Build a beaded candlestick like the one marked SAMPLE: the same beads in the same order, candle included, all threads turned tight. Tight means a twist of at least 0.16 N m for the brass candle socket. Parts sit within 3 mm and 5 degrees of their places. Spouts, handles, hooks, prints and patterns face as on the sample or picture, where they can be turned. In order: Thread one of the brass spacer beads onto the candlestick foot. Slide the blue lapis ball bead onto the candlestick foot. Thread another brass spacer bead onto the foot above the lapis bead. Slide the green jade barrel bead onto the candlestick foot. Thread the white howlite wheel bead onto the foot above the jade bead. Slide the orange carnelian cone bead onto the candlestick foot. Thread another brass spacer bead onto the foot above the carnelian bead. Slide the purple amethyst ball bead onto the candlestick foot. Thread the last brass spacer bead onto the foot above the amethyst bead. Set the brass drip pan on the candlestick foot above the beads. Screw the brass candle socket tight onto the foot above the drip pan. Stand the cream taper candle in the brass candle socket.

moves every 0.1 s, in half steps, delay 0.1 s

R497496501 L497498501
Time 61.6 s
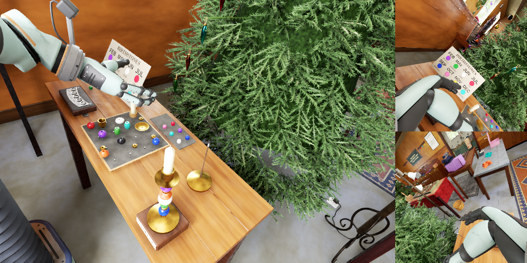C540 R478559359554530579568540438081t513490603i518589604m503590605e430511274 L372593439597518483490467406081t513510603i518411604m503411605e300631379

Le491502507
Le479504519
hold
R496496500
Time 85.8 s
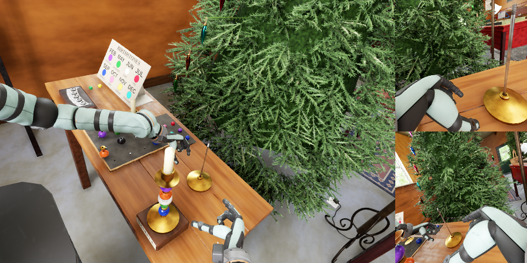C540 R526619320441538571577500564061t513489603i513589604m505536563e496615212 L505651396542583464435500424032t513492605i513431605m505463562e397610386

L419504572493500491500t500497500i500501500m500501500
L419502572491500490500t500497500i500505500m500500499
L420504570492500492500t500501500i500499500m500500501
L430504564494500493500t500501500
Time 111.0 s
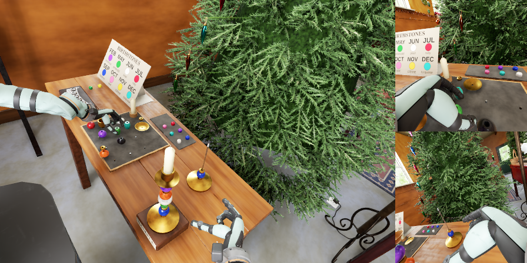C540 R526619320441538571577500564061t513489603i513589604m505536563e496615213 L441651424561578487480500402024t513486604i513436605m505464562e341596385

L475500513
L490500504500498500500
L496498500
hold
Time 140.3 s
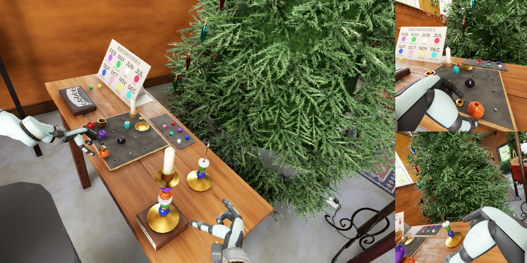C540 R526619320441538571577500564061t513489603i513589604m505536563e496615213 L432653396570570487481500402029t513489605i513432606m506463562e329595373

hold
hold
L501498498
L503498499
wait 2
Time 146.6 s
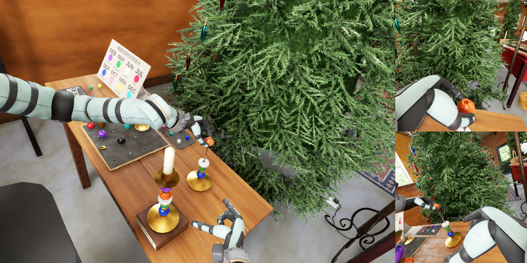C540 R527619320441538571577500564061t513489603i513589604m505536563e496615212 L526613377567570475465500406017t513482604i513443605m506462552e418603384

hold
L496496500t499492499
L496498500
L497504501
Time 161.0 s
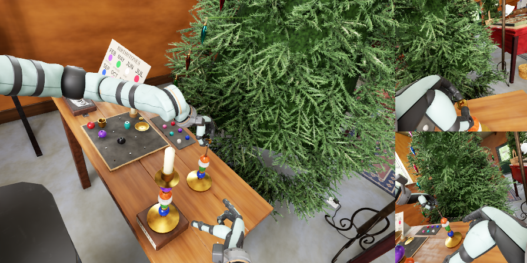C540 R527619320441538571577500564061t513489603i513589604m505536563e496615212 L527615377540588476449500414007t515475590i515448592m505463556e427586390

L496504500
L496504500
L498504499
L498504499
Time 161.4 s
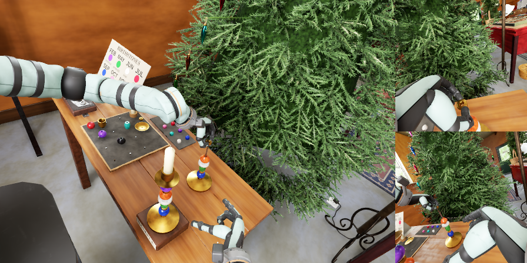C540 R527619320441538571577500564061t513489603i513589604m505536563e496615212 L527617377540588476449500414007t515475590i515448592m505463556e427587390

L497504501
L496504500
hold
hold
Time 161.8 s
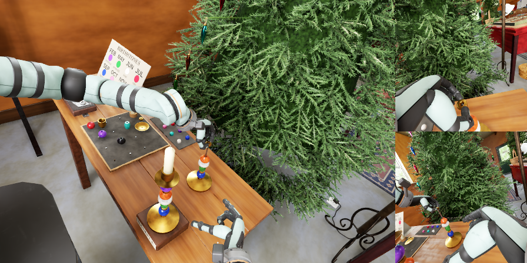C540 R527619320441538571577500564061t513489603i513589604m505536563e496615212 L527618377540588476449500414007t515475590i515448592m505463556e426587390

hold
hold
hold
L494496500
hold
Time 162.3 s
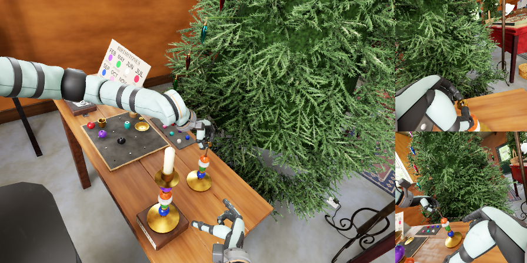C540 R527619320441538571577500564061t513489603i513589604m505536563e496615212 L527618377540588476449500414008t515475590i515448592m505463556e426587390

hold
Li501504498
Lt500499500i501505498
L496498500t500498499i501505497m500500499
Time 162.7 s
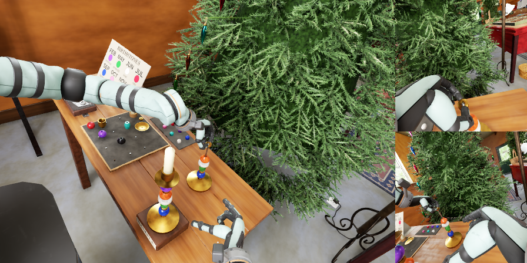C540 R527619320441538571577500564061t513489603i513589604m505536563e496615212 L527618377540588476449500414007t515475590i515448592m505463556e426587390

L496506500i501506497m500500498e501496503
L496516498t500497499
L496530498m500500498
L496542500
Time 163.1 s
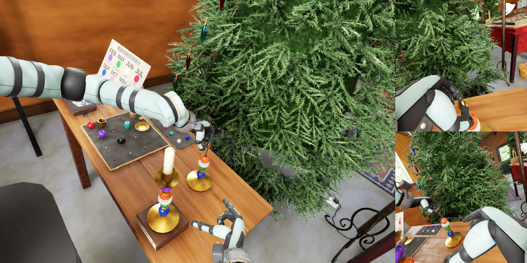C540 R527619320441538571577500564061t513489603i513589604m505536563e496615212 L527621377540588476449500414007t515475590i515448592m505463555e426588390

L496538498
L494528498t500498499i501504498
L494520498t500499500i500501500
L496512498t500501500i500499500
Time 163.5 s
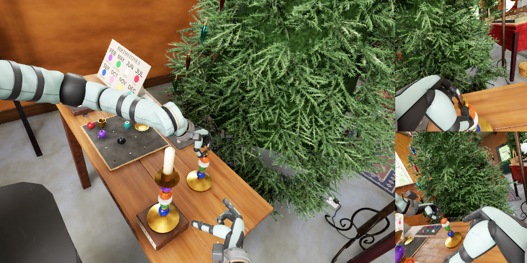C540 R527619320441538571577500564061t513489603i513589604m505536563e496615212 L527629377540588476449500414007t515475590i515448592m505463554e425591388

Lt500502500i500499500
L496498500t500501500
L490494504t500501500
L483488508t499504500i499496499
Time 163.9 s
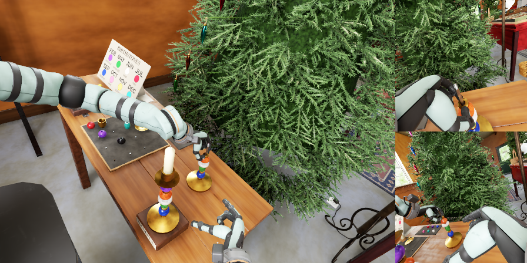C540 R527619320441538571577500564061t513489603i513589604m505536563e496615212 L526630377540588476449500414009t515476590i515447592m505463554e424592389

L474478515t499510501i499489499m500501504
L466474518t497511502i498486500m500500505
L470478515t498508500i499490500m500500505
L479484513t499504500m500500505
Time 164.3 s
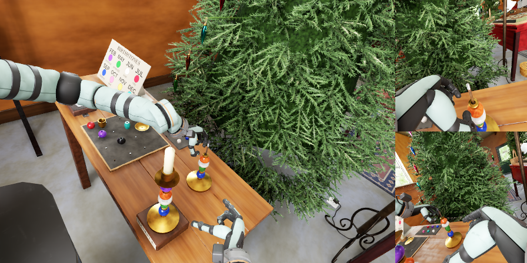C540 R527619320441538571577500564061t513489603i513589604m505536563e496615212 L521626380541588476449500414024t513486591i513435592m505463557e419591393

L489490506
Lm500500503
hold
hold
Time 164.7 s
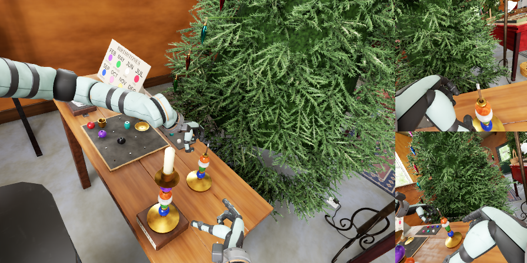C540 R527619320441538571577500564061t513489603i513589604m505536563e496615212 L519625381540588476449500414028t513488591i513433591m505463562e418591393

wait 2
Lt500502503i499498504
Lt501507510i498491511
Lt502515512i499484512
Lt500519509i501483507
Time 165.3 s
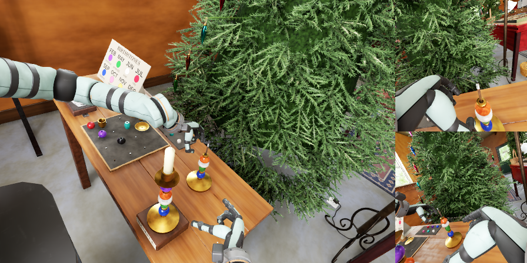C540 R527619320441538571577500564061t513489603i513589604m505536563e496615212 L519625381540588476449500414041t514496600i511422602m505463562e418591393

Lt499515503
Li501496500
hold
hold
L490492504t500497501i500503501
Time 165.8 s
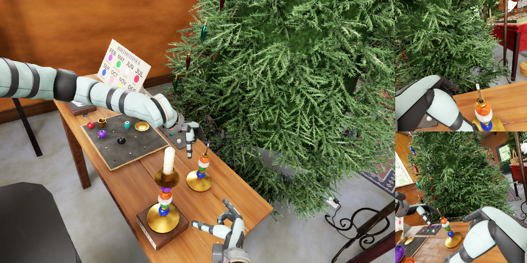C540 R527619320441538571577500564061t513489603i513589604m505536563e496615212 L519625381540588476449500414061t513510603i513412604m505463562e418591393

L478488510t500492501i500508501e483490515
L461484520500504500500t500489501i500512501
L444480530498508499500t500488500i500510500
L427482539496516498500t500489500i500506499
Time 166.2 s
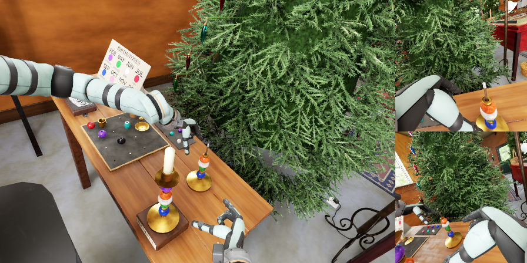C540 R527619320441538571577500564061t513489603i513589604m505536563e496615212 L514623384540588475448500415046t513501605i513423607m505463562e410589399

L415486542496524498500t500490500i500507499
L410494544496530498500t500496500i500502500
L408502543494532498500t500492500i500506500m500500497
L410514544494532498500t500498500i500503500m500501500
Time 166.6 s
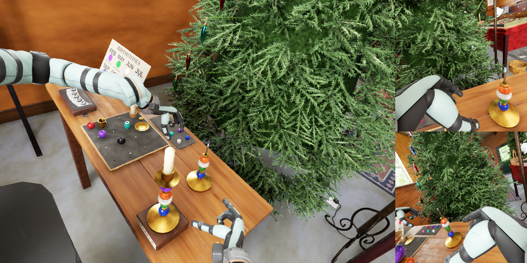C540 R526619320441538571577500564061t513489603i513589604m505536563e496615212 L495621393536587466433499426033t513491605i513429606m505463562e388583406

L412524543494532498500t500498500i500504500
L416534540494530498500t500501500i500501500m500500501
L417538541494530498500
L417540541494530498500i500499500
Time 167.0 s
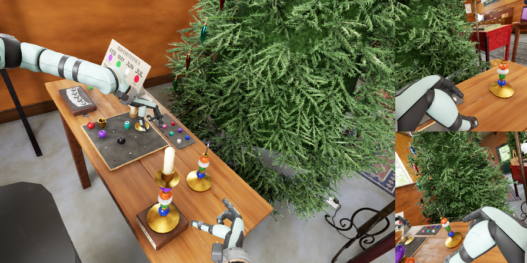C540 R526619320441538571577500564061t513489603i513589604m505536563e496615213 L476627402528585455418497443028t513489605i513433606m505464562e370575408

L417540541494530498500
L418540539496530498500
L419540537497532497500
L420540536495532496500
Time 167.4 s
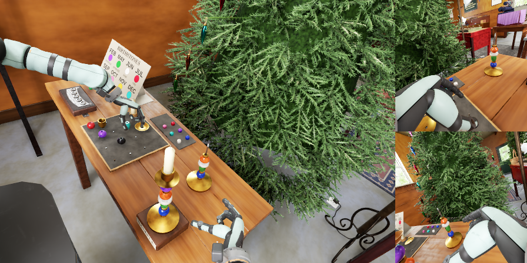C540 R526619320441538571577500564061t513489603i513589604m505536563e496615213 L458637411519583447407497463029t513489605i513432606m505463562e361579404

L420540536494530498500
L421538538494530498500
L423538537496530498500
L433534530496526498500e523532492
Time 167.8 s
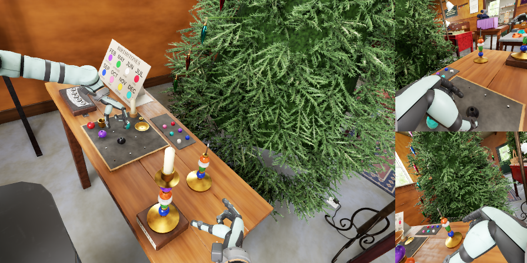C540 R526619320441538571577500564061t513489603i513589604m505536563e496615213 L440646420508580440401499485029t513489605i513432606m505463562e361586401

L442528523498522499500e525534491
L459518515500516500500e522526494
L477510508500510500500e520514500
L490504502499506502500e515506500
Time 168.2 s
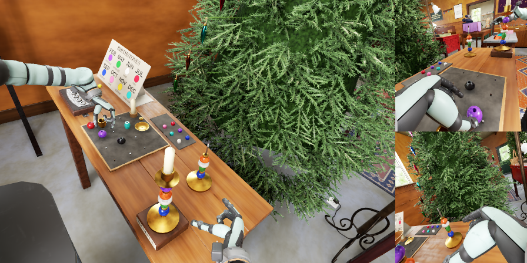C540 R526619321441538571577500564061t513489603i513589604m505536563e496615213 L429652425501579438400501499029t513489605i513432606m505463562e365592400

hold
hold
hold
hold
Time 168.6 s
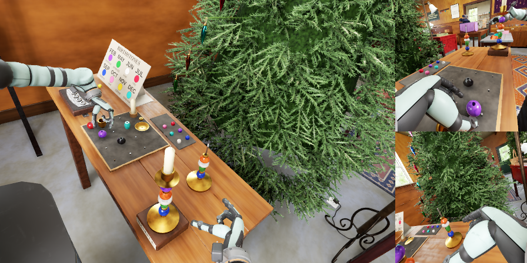C540 R526619320441538571577500564061t513489603i513589604m505536563e496615213 L428652425499579438400500501029t513489605i513432606m505463562e366592400

hold
L503496499
hold
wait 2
L501504492
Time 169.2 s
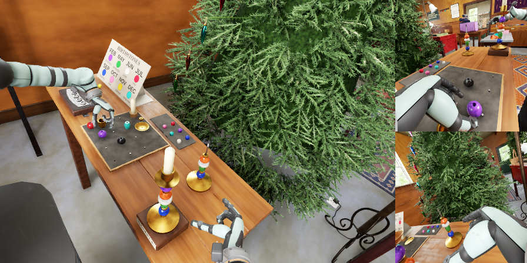C540 R526619320441538571577500564061t513489603i513589604m505536563e496615213 L428652425499579438400500501029t513489605i513432606m505463562e367592400

L502510486
L501516481e495522485
L500518480t500497500i500503500
L500514485t500495500i500505500
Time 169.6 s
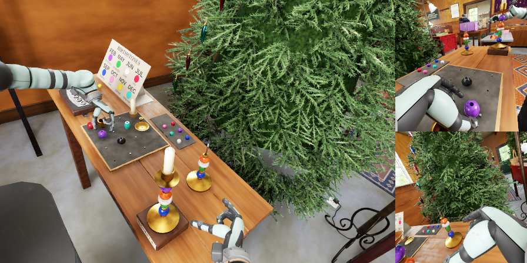C540 R526619320441538571577500564061t513489603i513589604m505536563e496615213 L429656422499579438400500501029t513489605i513432606m505463562e366596398

L498510488i500505500
L499504493t500495500i500506500
Lt500496500i500506500
Lt500496500i500506500
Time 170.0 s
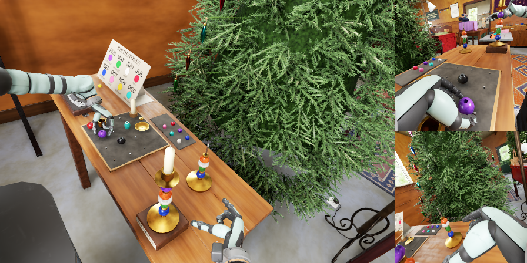C540 R526619320441538571577500564061t513489603i513589604m505536563e496615213 L429658420499579438400500501020t513484605i513439606m505463562e366597397

Lt500496500i500506500
Lt500499499i500503499
Lt500495499i501506499m500500499
L499498497t500491498i501508498m500500497
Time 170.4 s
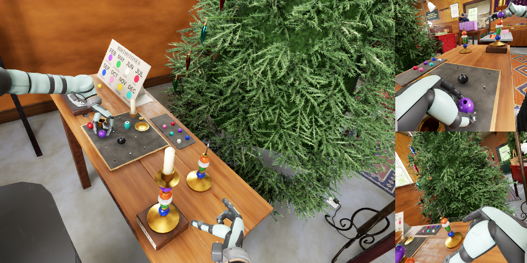C540 R526619320441538571577500564061t513489603i513589604m505536563e496615213 L429658420499579438400500501017t513482605i513443606m505463562e366597397

hold
Lt501491498i501508498m500500497
Lm500500497
L499490497
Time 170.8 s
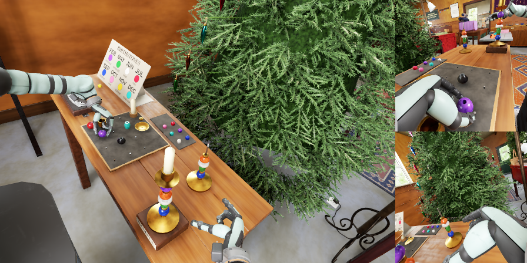C540 R526619320441538571577500564061t513489603i513589604m505536563e496615213 L429658420499579438400500501015t513481604i513444606m505463558e366597397

L499480497m500500497
L509468495501498498500
L524456489
L545452480500496500500m500500498
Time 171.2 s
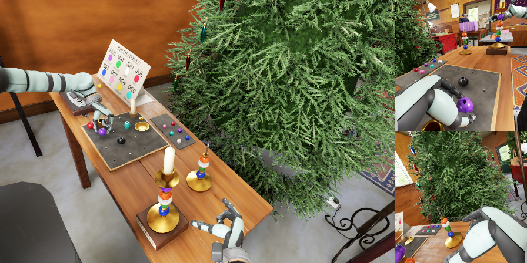C540 R526619321441538571577500564061t513489603i513589604m505536563e496615213 L430653420500579438400500500015t513480604i513444606m505463555e363594398

L569454471500492500500
L585456464500490500500
L590456462500490500500m500499499
L592456463498490499500
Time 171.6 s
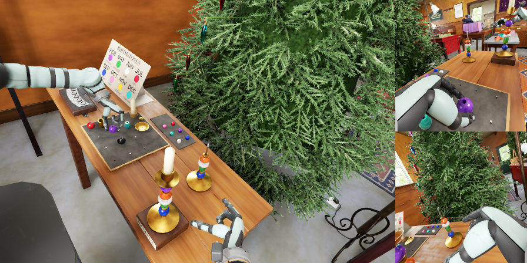C540 R526619320441538571577500564061t513489603i513589604m505536563e496615213 L444645415502579439400500496015t513480604i513444606m505463554e365593399

L590458462499490497500
L590456462501490498500
L590456462500490500500
L590456462500490500500
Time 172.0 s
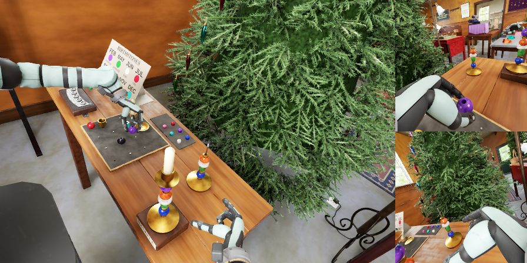C540 R526619320441538571577500564061t513489603i513589604m505536563e496615213 L467635406507579439401500487015t513480604i513444606m505462553e376592402

L590456462501490498500
L590456462501490498500
L590456462501490498500
L589456464500488500500
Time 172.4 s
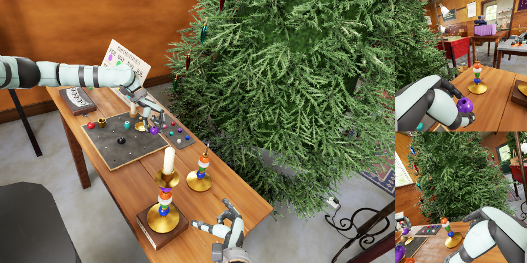C540 R526619320441538571577500564061t513489603i513589604m505536563e496615212 L485627399511579439402500481015t513480604i513444606m505462553e386590403

L589456464500488500500
L589456464501490498500
L588456461501490498500
L583458463501490498500
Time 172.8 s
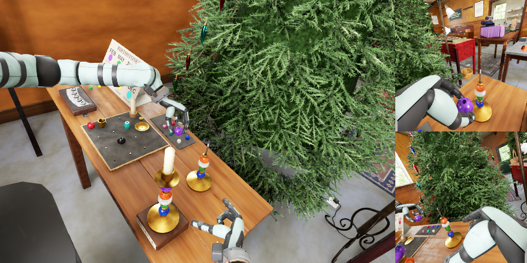C540 R526619320441538571577500564061t513489603i513589604m505536563e496615212 L508617390517579440404500473015t513480604i513444606m505462553e407585401

L573464470500492500500
L555472478500494500500
L535480484501494498500
L517488492
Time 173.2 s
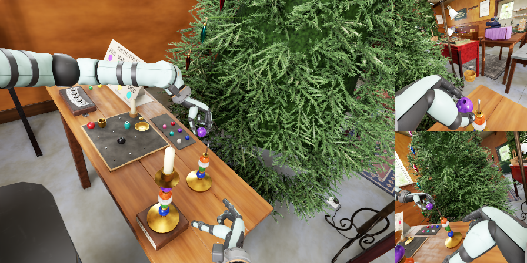C540 R527619320441538571577500564061t513489603i513589604m505536563e496615212 L523611384519578441405499468015t513480604i513444606m505462553e419581398

L503492497
hold
hold
hold
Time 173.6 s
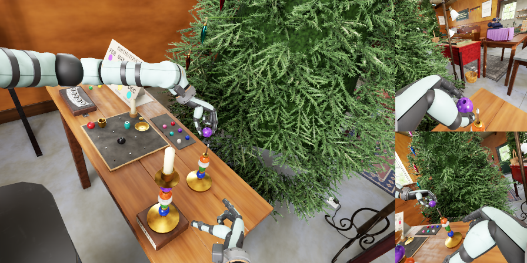C540 R526619320441538571577500564061t513489603i513589604m505536563e496615212 L525610383521579442406500467015t513480604i513444606m505462553e420581398

L498498499
hold
L499498493
L501498487
L502500479
